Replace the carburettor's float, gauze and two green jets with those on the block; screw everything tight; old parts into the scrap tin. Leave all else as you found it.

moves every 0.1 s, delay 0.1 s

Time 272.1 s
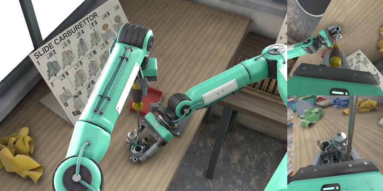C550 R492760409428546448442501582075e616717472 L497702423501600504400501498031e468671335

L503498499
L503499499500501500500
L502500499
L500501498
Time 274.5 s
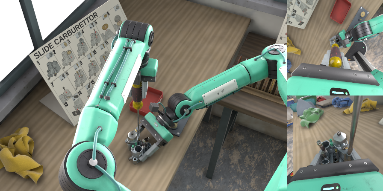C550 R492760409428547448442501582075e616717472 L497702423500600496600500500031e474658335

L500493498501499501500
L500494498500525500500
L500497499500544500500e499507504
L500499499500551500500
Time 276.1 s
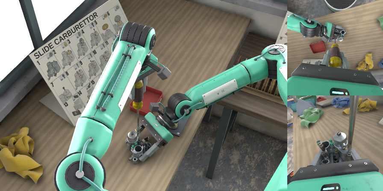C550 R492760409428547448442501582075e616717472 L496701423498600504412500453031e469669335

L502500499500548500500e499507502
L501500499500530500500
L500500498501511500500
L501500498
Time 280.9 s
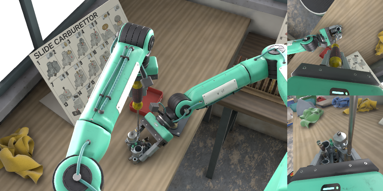C550 R492760409428547448442501582075e616717472 L497701423500600504400500497031e468671335

L502500499
L503499500
L503499500
L502500500
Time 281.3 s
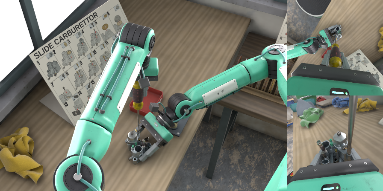C550 R492760409428547448442501582075e616717472 L497701423499600504400499498031e469671336

L500500499501500499500
L499501498
hold
hold
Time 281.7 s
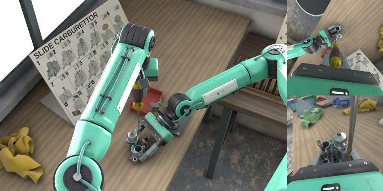C550 R492760409428546448442502582075e616717472 L497702423500600505400500498031e468671336

hold
L500499498500478500500
L499499498500455499500e502495500
L499499498500447499500
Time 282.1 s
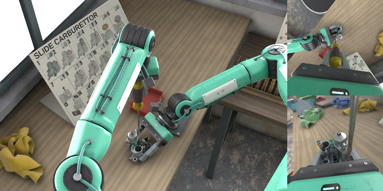C550 R492760409428546448442502582075e616717472 L497702423499600504406500466031e469670335

L500499498500447500500e504492501
L501499498500446500500
L501499497501446500500
L500499497501446500500e504493501
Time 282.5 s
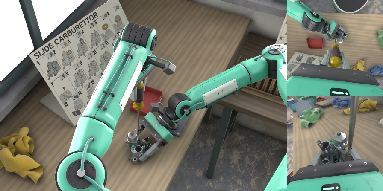C550 R492760409428547448442502582075e616717472 L497702423496600502459500409031e470667335

L500499498500446499500
L500499499500447500500e505494502
L501499498500447500500
L501499498501446500500e504493501
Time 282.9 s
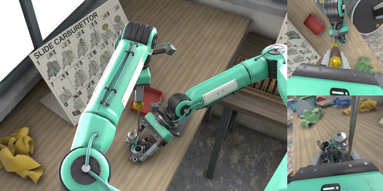C550 R492760409428547448442501582075e616717472 L497702423496600498537500407031e472664336

L501499498501446500500
L501499498501446500500e503495501
L500499498501446500500e503493500
L500499499501447500500
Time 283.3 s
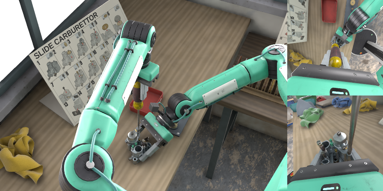C550 R492760409428547448442502582075e616717472 L497702423498600496593500463031e473660335

L500498499501451500500e503494500
L501495499500473500500
L501493498501499501500
L500494498501525501500
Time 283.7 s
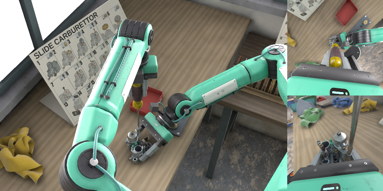C550 R492760409428547448442501582075e616717472 L497701423500600496600500503031e474658335

L499497498500544500500e499507503
L499499499499551500500
L500498499500552500500e498508503
L500499498500553500500
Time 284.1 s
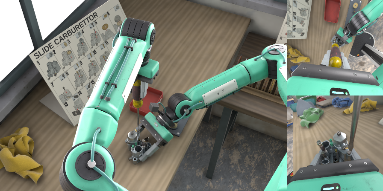C550 R492760409428547448442501582075e616717472 L497700423497600497578500437031e473661336

L500499498500553500500e497508501
L500499499500552500500
L500499499500552500500e497508501
L500500499500552500500
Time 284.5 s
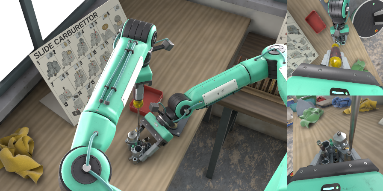C550 R492760409428547448442501582075e616717472 L497700423496600500510500401031e471664336

L500499499500552500500e496508499
L500499499500552500500
L501499499500553500500
L501501499500553500500e497509500
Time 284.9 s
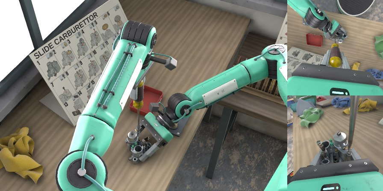C550 R492760409428547448442502582075e616717472 L497700423497600503436500423031e470668336

L500500498500552500500
L500500498500552500500
L501500499500549500500e498508501
L501500499500531500500
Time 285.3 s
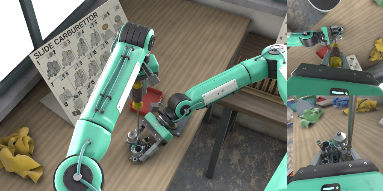C550 R492760409428547448442501582075e616717472 L497701423499600504401500488031e468671335

L501500498
L501500499
L502499499500500500500
L503499500
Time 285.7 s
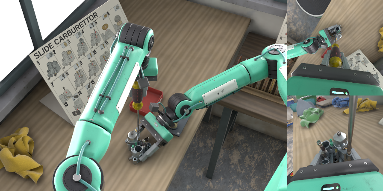C550 R492760409428547448442501582075e616717472 L497701423500600504400500498031e469671336

L503500500
L501501499501500499500
L499501497
hold
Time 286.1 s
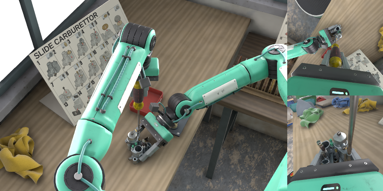C550 R492760409428546449443501582075e616717472 L497702423500600504400500498031e468672336

hold
hold
L500499499500478500500
L499499498500455500500e503494501
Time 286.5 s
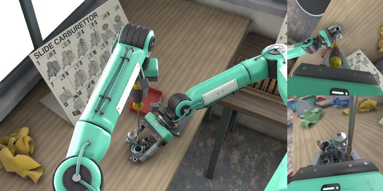C550 R492760409428546448442501582075e616717472 L497702423499600504401500486031e468671336

L499499498500447500500
L500499498500447500500e504492501
L500499498500447500500
L500499498501446500500
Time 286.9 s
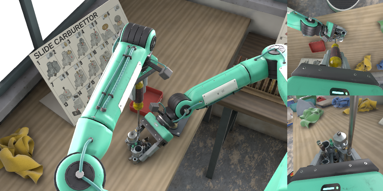C550 R492760409428547448442501582075e616717472 L497702423497600503441500419031e470668335

L500499498501446500500e504493502
L500499498500446500500
L501499498501446500500e505493502
L500499498501447500500
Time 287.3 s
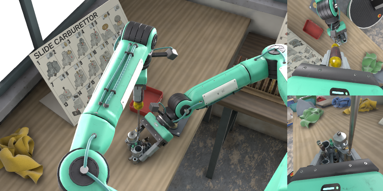C550 R492760409428547448442502582075e616717472 L497702423496600499518500402031e471664336

L500499498501446500500e504494502
L501499498500446500500
L501499498501446500500e503494501
L501499498501447500500
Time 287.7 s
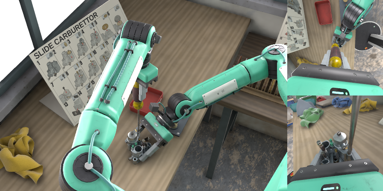C550 R492760409428547448442502582075e616717472 L497702423498600497584500445031e473661336

L500499499501446500500e503494500
L501498499500450500500
L501495499
L500493498501500500500
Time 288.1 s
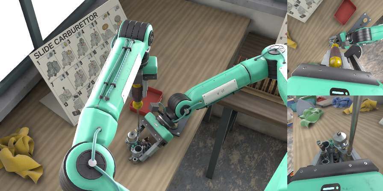C550 R492760409428547448442501582075e616717472 L497701423500600496600500506031e474659335

L500494498501525500500e501500501
L500497498500543500500e500505503
L500498499500551501500
L499499499500552501500e498508503
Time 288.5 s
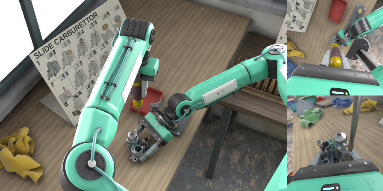C550 R492760409428547448442501582075e616717472 L497700423498600497589500454031e473661336

L499499498500553500500
L500498498500553500500e498506502
L500499499500552500500
L500499499500552500500
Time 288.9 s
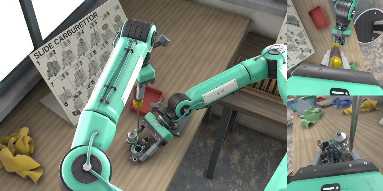C550 R492760409428547448442501582075e616717472 L497700423496600499529501404031e472663336

L500500499500552500500e497509502
L500499499500552500500
L501499499500552500500e497508500
L500500498500553500500
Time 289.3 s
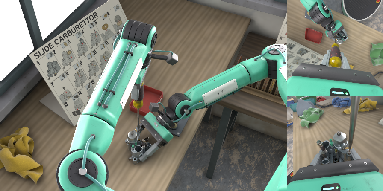C550 R492760409428547448442502582075e616717472 L497700423497600502453500412031e470667336

L500500498500553500500e497508500
L501500499500552500500
L501500499500552500500
L501500499500549500500e498508501
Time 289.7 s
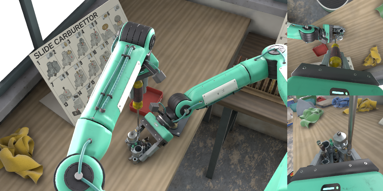C550 R492760409428547448442501582075e616717472 L497701423499600504404500471031e469671336

L500500498500531500500
L501500498
L502500499
L503499500
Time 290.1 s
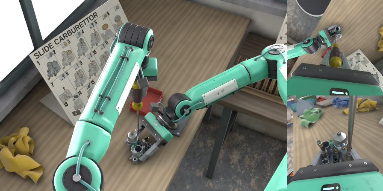C550 R492760409428547448442501582075e616717472 L497701423500600504400500498031e468671336

L503499500
L502499499
L501500498501500499500
L499501498
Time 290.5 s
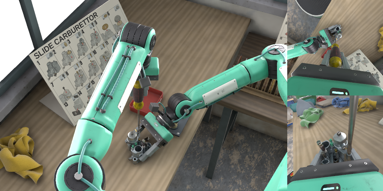C550 R492760409428546449442501582075e616717472 L497701423499600504400499498031e469671336

L499501498
hold
hold
hold
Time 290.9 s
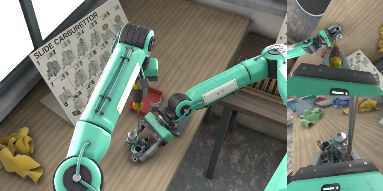C550 R492760409428547448442501582075e616717472 L497702423500600505400500498031e468672336

L500499498500478500500
L499499498500456500500e502495500
L499499498500447500500
L500499498500446500500e504492501
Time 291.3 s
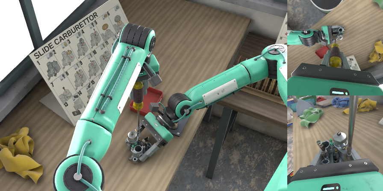C550 R492760409428547448442501582075e616717472 L497702423498600504414500448031e469670335

L500499498500447500500
L500499498500447500500
L500499498501446500500e504493502
L500499498501446500500
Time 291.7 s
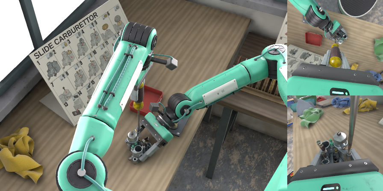C550 R492760409428546448442502582075e616717472 L497702423496600501478500402031e470666336

L500499498501447500500e505493503
L500499498500447500500
L501499498501446500500e504494502
L501499498501446500500
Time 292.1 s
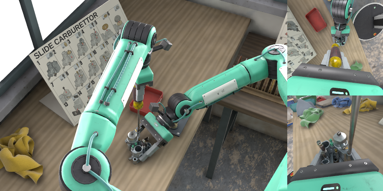C550 R492760409428547448442502582075e616717472 L497702423497600498555500417031e472663336

L501499498501447500500e504493502
L501499499500446500500
L501499499500446500500
L500498498501451500500e502494499
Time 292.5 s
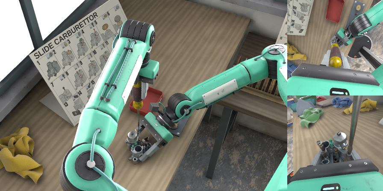C550 R492760409428547448442501582075e616717472 L497702423499600495598500482031e473661336

L500495498501473500500
L500493498501499500500
L500494499500525501500
L500497499500544501500e500506504
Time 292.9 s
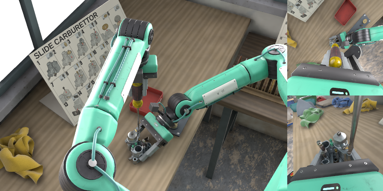C550 R492760409428547448442501582075e616717472 L497700423499600496599500490031e474659336

L500499498500551500500
L500499498500552500500e497509502
L499499499500552500500
L500498499500552500500e498506501
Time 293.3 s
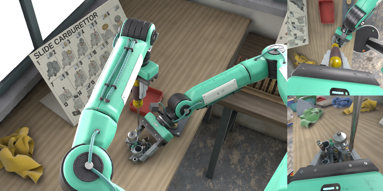C550 R492760409428547448442501582075e616717472 L497700423497600498564501423031e472663336

L500499498500553500500
L500499498500552500500
L500499499500552500500e497508501
L500499500500552500500
